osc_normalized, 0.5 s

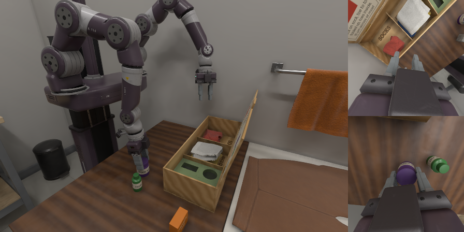R 323 -109 61, 14 4 -99, 30 -95 0, 52. L 460 239 274, 13 -17 -98, -82 -57 -1, 37. Base. Camera 723 -531 532, -46 79 -41, 87 50 -1

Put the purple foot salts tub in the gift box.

[-0.001, 0.002, 0.030, -0.001, 0.007, 0.000, 0.02, 0.000, 0.000, 0.000, 0.000, 0.000, 0.000, 0.22, 0.000, 0.000, 0.000]
